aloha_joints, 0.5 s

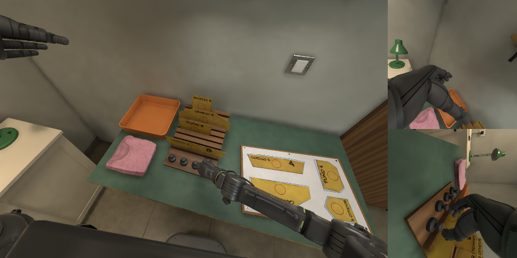R joints 23 32 -73 104 -5 -35 -12, 433 -5 905, 70 -6 -71, 8 100 -1, 36, tips 12 15 104, 20 63 106, 6 63 105, -8 34 55, -18 33 50. L joints 56 111 -17 143 76 -66 140, 402 326 1435, 77 -45 -46, -45 -89 11, 81, tips 13 10 103, 18 -89 104, 3 -89 105, -11 -90 102, -24 -88 86. Torso joints 896. Base. Camera 127 12 1560, 61 9 -78, 15 -99 0
[0.972, 1.942, -0.303, 2.501, 1.322, -1.154, 2.435, 1.00, 0.013, 0.010, 0.103, 0.018, -0.089, 0.104, 0.003, -0.089, 0.105, -0.011, -0.090, 0.102, -0.024, -0.088, 0.086, 0.408, 0.558, -1.266, 1.818, -0.092, -0.615, -0.212, 0.44, 0.012, 0.015, 0.104, 0.020, 0.063, 0.106, 0.006, 0.063, 0.105, -0.008, 0.034, 0.055, -0.018, 0.033, 0.050, 0.896, 0.000, 0.000, 0.000]

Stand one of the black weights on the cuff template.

[0.970, 1.940, -0.302, 2.499, 1.321, -1.155, 2.435, 1.00, 0.013, 0.010, 0.103, 0.018, -0.089, 0.104, 0.003, -0.089, 0.105, -0.011, -0.090, 0.102, -0.024, -0.088, 0.086, 0.704, 0.638, -1.517, 1.740, 0.260, -0.358, -0.397, 0.44, 0.013, 0.016, 0.105, 0.020, 0.063, 0.105, 0.006, 0.063, 0.105, -0.008, 0.035, 0.054, -0.018, 0.033, 0.050, 0.896, 0.000, 0.000, 0.000]
